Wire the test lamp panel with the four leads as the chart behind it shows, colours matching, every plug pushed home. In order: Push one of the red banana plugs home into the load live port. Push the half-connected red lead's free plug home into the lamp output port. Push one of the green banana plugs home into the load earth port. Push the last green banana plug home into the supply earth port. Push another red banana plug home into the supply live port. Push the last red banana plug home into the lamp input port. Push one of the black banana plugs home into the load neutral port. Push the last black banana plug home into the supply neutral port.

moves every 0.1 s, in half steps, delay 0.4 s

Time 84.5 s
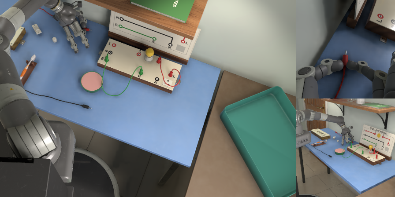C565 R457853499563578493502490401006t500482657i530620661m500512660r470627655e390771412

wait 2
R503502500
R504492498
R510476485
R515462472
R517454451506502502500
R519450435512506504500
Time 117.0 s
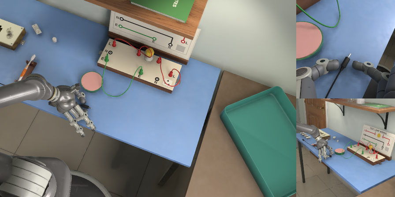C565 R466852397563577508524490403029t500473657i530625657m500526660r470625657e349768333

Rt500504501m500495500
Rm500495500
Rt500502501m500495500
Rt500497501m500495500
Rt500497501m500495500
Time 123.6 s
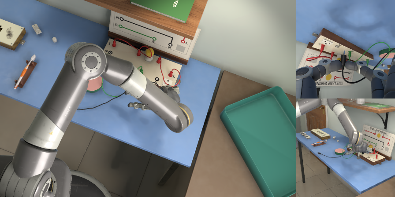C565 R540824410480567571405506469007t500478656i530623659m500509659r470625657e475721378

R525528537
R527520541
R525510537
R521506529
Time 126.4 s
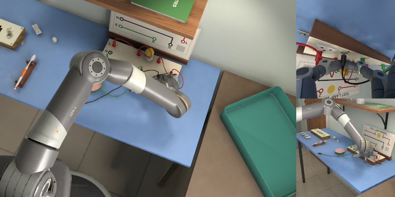C565 R543839432479562575405504470007t500478656i530623659m500509659r470625657e477739383

R499492502t500504503m500512501r500501499
R499484502m500505501r500501499
R499482504m500499500
R501482506
R500488503
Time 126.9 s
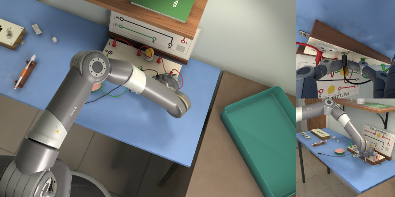C565 R544839432479562575405504470012t500481657i530623659m500516660r470624657e477739383

Rt500499499
Rm500499500
hold
hold
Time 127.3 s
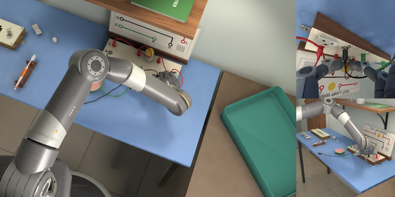C565 R544836433479562575405504470012t500483659i530623659m500518660r470624658e476737382

R502500504t500505499i500502498m500495500r500501499
R503500507
R502502504t500505500m500495500
Rt500504500m500495500
R500502500t500503500m500499500
R500506500t500502498m500495497r500501499
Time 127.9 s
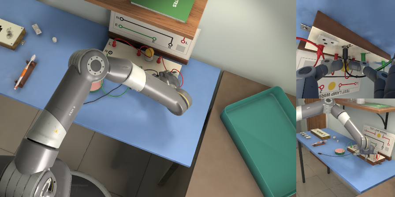C565 R544835433479562575405504470010t500483658i530622659m500516660r470624658e476737382

R497520500t500508495i500499500m500486492r500498501
R496532499t500513492i500496503m500478486r500495504
R495538497t500514491i500493505m500477485r500493506e501530506
R492538497i500495504r500494505e499524504
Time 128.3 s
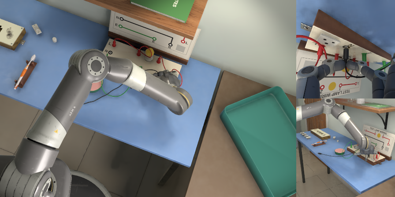C565 R544835434479562575405504470001t500487658i530621660m500512661r470623659e477737382

R491538496t500513492i500497502m500477486r500495503e503520502
R492534494t500513493i500499501r500495503
R495522494m500478487
R498508496i500497502r500502499
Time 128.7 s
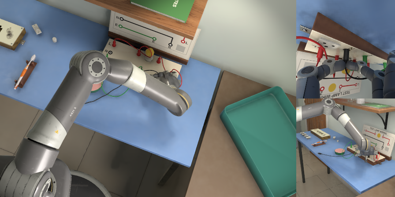C565 R544837434480561576405505470000t500488656i530613667m500510659r470615665e477739383

R498502496i500498501
R500496497
Ri500499501r500502499
Rt500514492i500496502m500478486
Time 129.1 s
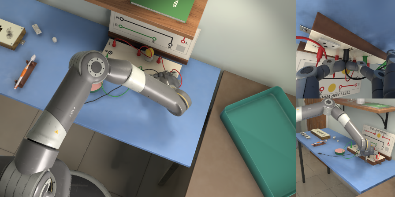C565 R544837434480562576405505470000t500487656i530609669m500509658r470604673e477739383

Rt500511494i500496502m500482489r500499500
Rt500508496i500497502m500487493r500498501
Rt500507497i500496502m500490495r500497501
Ri500497501m500490494r500495502
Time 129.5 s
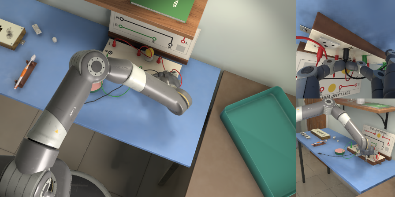C565 R544837434479562575405504470000t500488657i530607671m500509659r470608671e477738383

Ri500499500m500489494r500495502
Ri500498500r500494503
Ri500497501r500493503
Ri500496502
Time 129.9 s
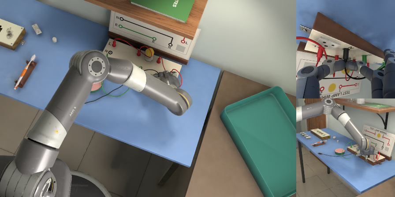C565 R544837434479562575405504470000t500487657i530604673m500509660r470606671e477738383

Ri500496502
hold
hold
Rt500506496i500501499m500490494r500501500
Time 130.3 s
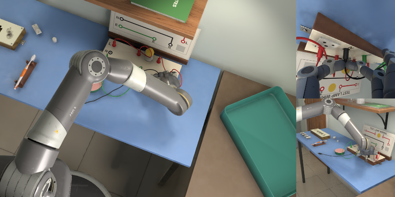C565 R544837434479562575405504470000t500487658i530598675m500509660r470598675e477738383

R498502499t500500498i500511494m500498497r500511495
Rt500492500i500520489m500508499r500517491
R501500496t500489501i500520488m500513500r500523484
R502490477t500489501i500516489m500513501r500519486
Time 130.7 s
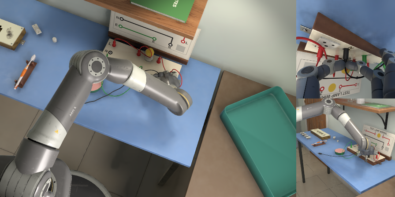C565 R544837434479562575405504470000t500487658i530595676m500509660r470596676e477738383

R501478454500498500500t500493500i500512490m500507501
R482480436497492500500t500497500e504470491
R459490430496484499500r500501499
R441496434494476498500
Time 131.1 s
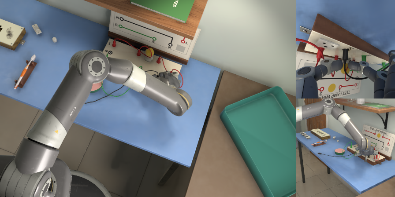C565 R544837433479562575405504470015t500480658i530615665m500518659r470616664e477738382

R437494441492470497500
R432494450491466496500
R431494459492464497500
R434496466491464499500
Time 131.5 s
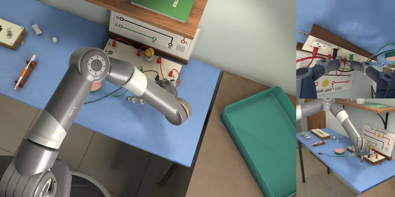C565 R538834419474564572407504463024t500475658i530624657m500522660r470624657e477731380

R437496468492464497500
R437498471492464497500
R435498474492464497500e472486505
R437498478493462495500e467486506
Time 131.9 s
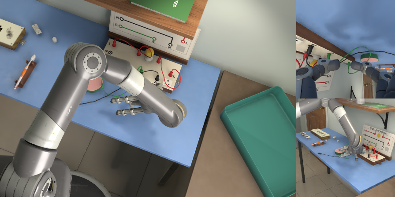C565 R523832408460569560419505441024t500475658i530624657m500522660r470624657e475723379

R438500481493462495500
R439502482493464495500
R438500483495464497500
R440500485495464497500
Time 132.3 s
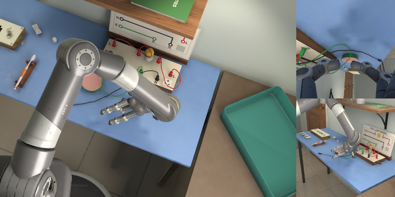C565 R508832401448573544438503421024t500475658i530624657m500522660r470624657e470718379

R442502486493464495500
R440502487495464494500
R438502491496464495500
R440504492496466495500
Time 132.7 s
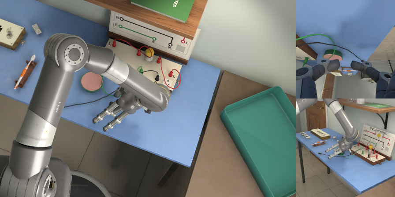C565 R494832397441577526462502407024t500475658i530624657m500522660r470624657e462714379

R440504492496466495500
R440504492496464495500
R439504493497464493500
R436504497497466493500
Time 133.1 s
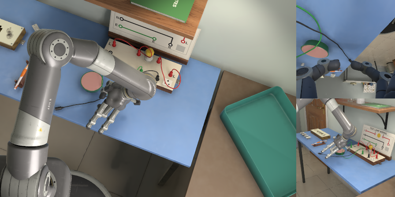C565 R481833394440580507489500401024t500475658i530624657m500522660r470624657e451711380

R433504497497466493500
R431506498497464493500
R428508498499466492500
R420514502499472492500e420502485
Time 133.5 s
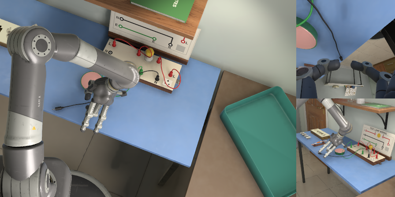C565 R467834392445583489516498401024t500475658i530624657m500522660r470624657e439708380

R419520504497478493500e423510488
R435530506500488497500e449518496
R459536506500496500500
R483524503
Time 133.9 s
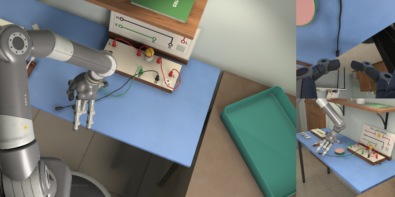C565 R452836392455586475541495409024t500475658i530624657m500522660r470624657e423706377

R494508501
hold
hold
R501508498
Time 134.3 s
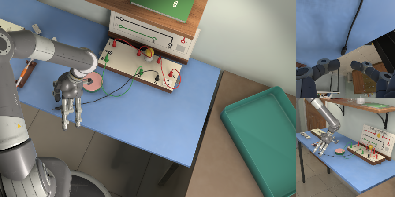C565 R439842393459586470548492413024t500475658i530624657m500522660r470624657e411710376

R501520498500498500500
R500530497
R500534497500498500500
R501530498
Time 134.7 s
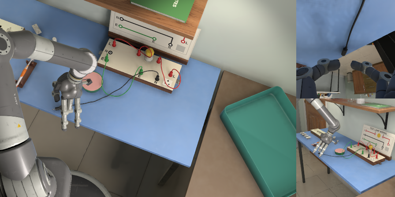C565 R439843393459586470548493413024t500475658i530624657m500522660r470624657e411711377

R501522498
R500516500
R500512500
hold
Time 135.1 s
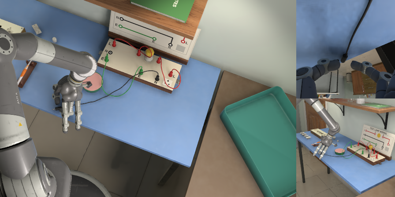C565 R439849393459586470550493413024t500475658i530624657m500522660r470624657e411715379

hold
R500504500t500504500m500496500
R500508500t500505500m500495500
Rm500495500
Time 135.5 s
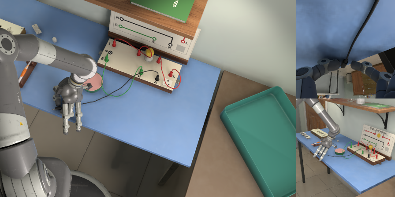C565 R439853392459586470550493413024t500475658i530624657m500522660r470624657e412718381

Rt500503501m500495500
Rt500502501m500495500
Rt500502501m500495500
Rt500503501m500495500
Rt500504501m500499500
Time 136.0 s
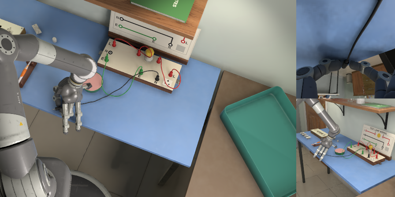C565 R439853393459586470550494413016t500478657i530624657m500518660r470624657e412718381

Rt500504498i500497502m500492495r500497502
Rt500509495i500494505m500484490r500494505
Rt500513492i500492506m500478485r500493506
Ri500492506r500492506
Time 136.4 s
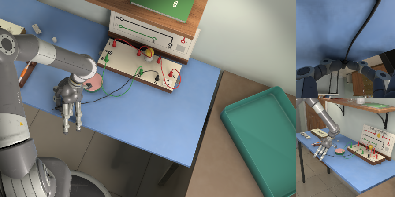C565 R439853393459586471550494413010t500480657i530624657m500513660r470624657e412718381

Rt500514493i500505496m500478486r500507494
Ri500506495
Ri500507495
Ri500504497
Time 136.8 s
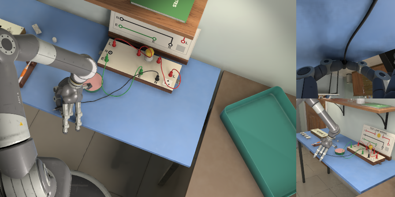C565 R439853393459586470550494413007t500481657i530619661m500511659r470619661e412718381

Ri500504497
hold
hold
hold
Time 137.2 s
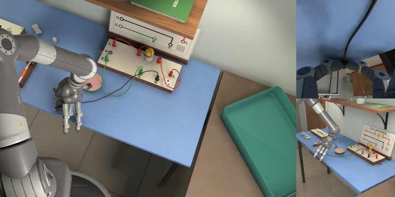C565 R439853393459586470550494413007t500481657i530623658m500511659r470625656e412718381

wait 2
R501498496
R503490495498500499500
R511472498504502498500
R522456501509504494500
R537448506517506490500
R551446511525508486500
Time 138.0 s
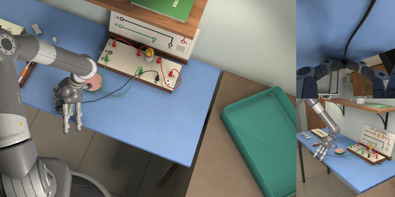C565 R439853393459586470550493413006t500481657i530627655m500511659r470626656e411718381

R555448516527508482500
R552452520527508480500e482454460
R550458523526510477500
R549462525526510477500
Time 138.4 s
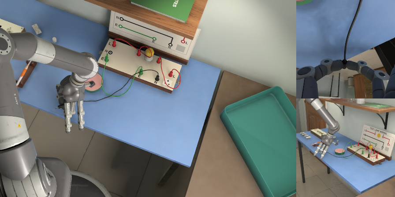C565 R444844393463590478547498412006t500482657i530627655m500511660r470626656e411709376

R549462527524508476500
R550464530523508475500
R545468534522508472500
R542470537522508472500
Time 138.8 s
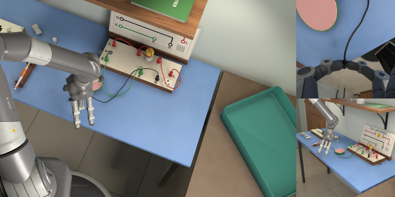C565 R456834398476597500541510409006t500482657i530627655m500511660r470626656e408698367

R541472539521506471500
R540474540519506467500
R538476544517504465500
R533480547516502467500e445536495
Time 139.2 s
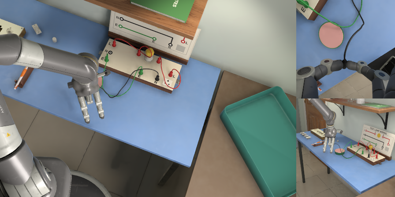C565 R468826405496598518538518410006t500482657i530627655m500511660r470626656e403693360

R533484550514502466500
R531486553514500463500
R526488557514496463500
R523492558511494464500
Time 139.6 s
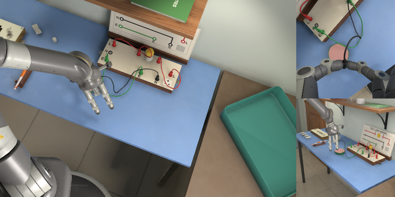C565 R477819414519593532540522411006t500482657i530627655m500511660r470626656e395695356

R519496560508494464500
R516500565508492464500
R514506566508488464500
R509512570507486466500
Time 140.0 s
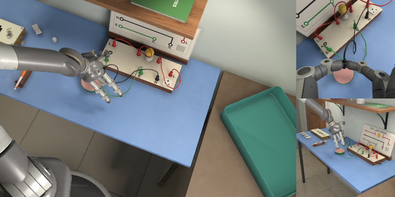C565 R485816425542581540546519413006t500482657i530627655m500511660r470626656e383706358

R505520577506486467500
R502532580505486469500
R496550578503488478500
R492562570502492487500
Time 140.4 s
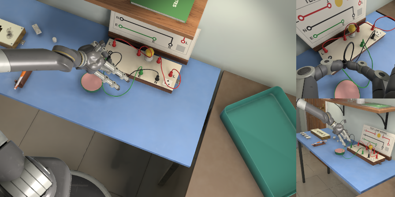C565 R490815439559566547555510417006t500482657i530627655m500511660r470626656e372729361

R493564549
R493560524
R497546508500498500500
R499530502
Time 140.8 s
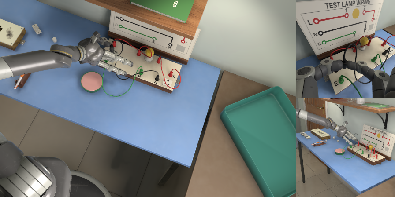C565 R491821456567551555564500423006t500482657i530627655m500511660r470626656e369756364

R499516502
hold
hold
hold
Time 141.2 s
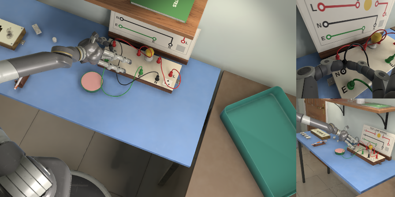C565 R490832463567549556565498424006t500482657i530627655m500511660r470626656e372765366

R501508498
R498514499503500500500
R498514499
R500508500
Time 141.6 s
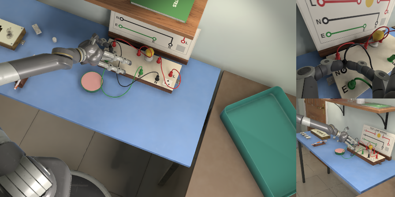C565 R490834463567549556565498424006t500482657i530627655m500511660r470626656e372767366

R502508501
R500508500
R501506498
hold
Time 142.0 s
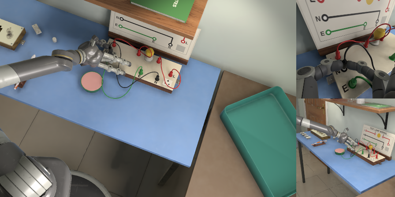C565 R490837463567548557565499424006t500482657i530627655m500511660r470626656e371771365

hold
R500500500
hold
R500504500
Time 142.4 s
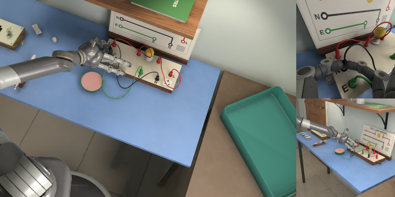C565 R490838463567548557565499424006t500482657i530627655m500511660r470626656e372772365

R500508500
R500508500
R500508500
hold
hold
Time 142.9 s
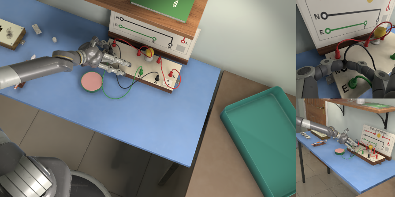C565 R490838463567548557565499424006t500482657i530627655m500511660r470626656e372773365

hold
R500502500t500500501i500498502m500506501r500499501
R500500500m500507501
R500494500497500498500m500508501
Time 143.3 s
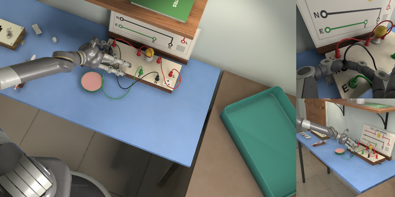C565 R490839463567548557565499424006t500482657i530627655m500511660r470626656e372773365

R500486500492500494500m500505500r500499501
R502482501491500491500m500500499
R502482504493500493500
R500488503495500497500m500498500
hold
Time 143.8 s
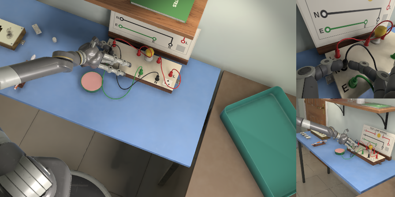C565 R490839463567548556565498424012t500481658i530625657m500517660r470625656e372772365

hold
hold
R503500502t500504500m500496500
R504500505t500505500m500495500
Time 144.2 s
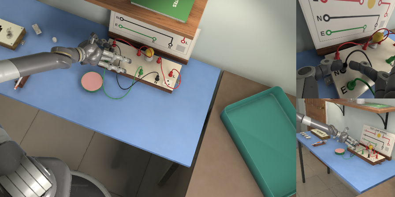C565 R490835464569548554565491425013t500481658i530625657m500518660r470625657e373763368

Rm500495500
R500502500t500504500m500495500
Rt500500499m500499499
R500506500t500505496i500498502m500491495r500498502
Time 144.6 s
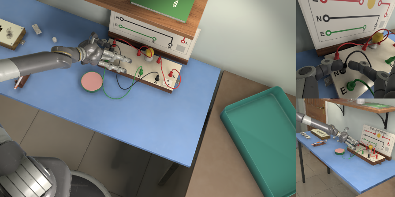C565 R491835464569548554565490424009t500483658i530625657m500515660r470625657e373763368

R500520500t500510493i500494505m500484490r500494505
R500532500t500515491i500491508m500478487r500491508
R498536499t500515491i500492507m500479487r500492507
R497540498i500492506r500492506
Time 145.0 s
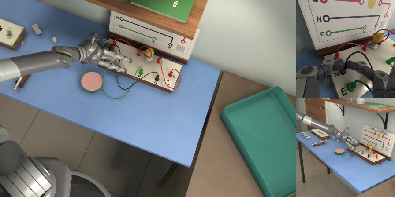C565 R491835464569548554565491424003t500485659i530625657m500512660r470625657e374763368

R495536497i500492506r500492506
R495534497
R498520496i500498501r500498501
R498504496
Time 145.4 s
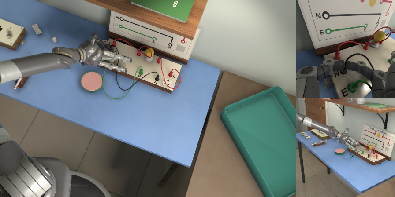C565 R491838465570547554565491424000t500486657i530616664m500509657r470616664e374766369

R498498496
R498492496i500497502r500497502
Ri500495503r500495503
hold
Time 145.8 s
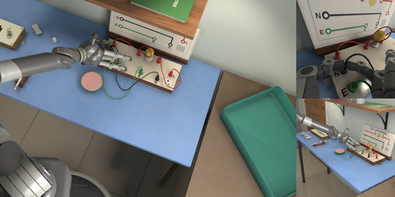C565 R491838465569548554565491424000t500486657i530608670m500509657r470608670e375765369

hold
Rt500513491i500502499m500483489r500502499
R498496499t500500497i500511493m500498496r500510493
R497496498t500485499i500517488m500517501r500513491
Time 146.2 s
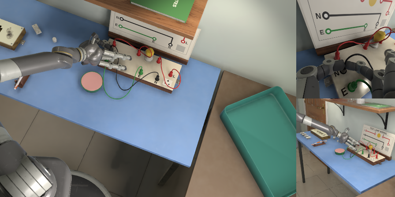C565 R491837465569548553565491424000t500486658i530604672m500509658r470604672e374764369

R495494497t500481501i500513490m500523502r500518486
R486480488t500480502m500523503
R477462477t500488502i500507494m500512501
R468446463t500495501
R459438451i500504496
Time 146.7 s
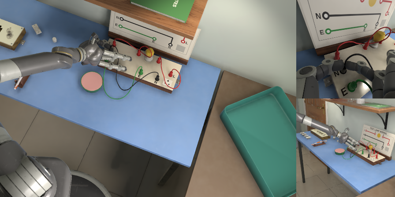C565 R491837464570548553565490424006t500483657i530613667m500512657r470611668e374764368

R453444442t500500499
R449456437i500501499
R448470434i500503497
R450478435i500503497
